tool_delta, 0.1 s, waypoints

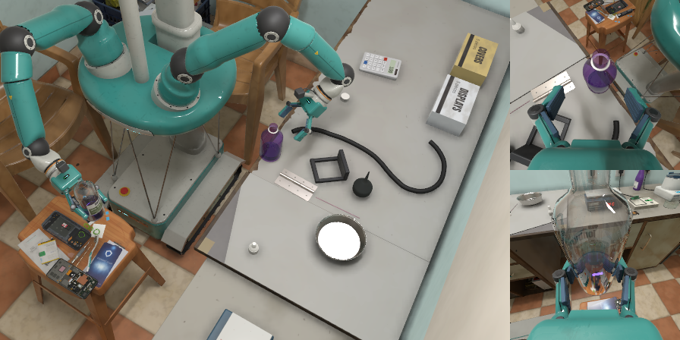R -383 1294 723, 73 34 -60, -63 0 -77, 58. L 174 1281 1019, -63 70 -33, -42 5 91, 96. Camera 1403, 4 83 56, 100 -5 0

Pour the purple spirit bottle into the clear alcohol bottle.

R500501500500500501491 L466506513494504499500
